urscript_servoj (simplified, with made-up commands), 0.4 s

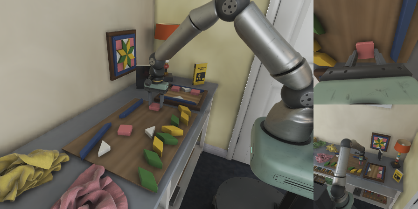R joints -12 42 -17 95 16 46 71, 596 -6 31, 0 0 -100, 100 10 0, 50. Torso joints 323. Base. Camera 246 719 446, 38 -80 -46, -90 -44 3
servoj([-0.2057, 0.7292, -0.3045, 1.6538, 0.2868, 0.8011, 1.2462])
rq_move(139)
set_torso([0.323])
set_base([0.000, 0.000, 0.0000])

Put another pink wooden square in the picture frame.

servoj([-0.1519, 0.6634, -0.3299, 1.6431, 0.2666, 0.8760, 1.2015])
rq_move(152)
